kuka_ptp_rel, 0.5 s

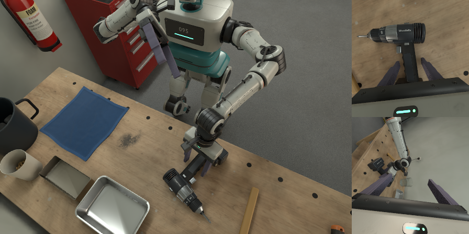R joints 99 10 -53 96 -119 70 149, 506 149 358, 60 73 -32, 48 -1 87, 128. L joints -64 144 55 64 115 -69 7, 642 309 30, 25 -6 -97, -23 -97 0, 75. Torso joints 254. Camera 883 420 804, -44 -31 -84, -49 87 -7

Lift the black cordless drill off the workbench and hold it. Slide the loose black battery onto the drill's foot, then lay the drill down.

R: PTP_REL {A1 -0.01, A2 -0.03, A3 -0.01, A4 -0.09, A5 0.01, A6 -0.03, A7 -0.05}
R: GRIP(128.0)
L: PTP_REL {A1 7.77, A2 -0.11, A3 1.36, A4 -1.76, A5 2.51, A6 -9.32, A7 -1.69}
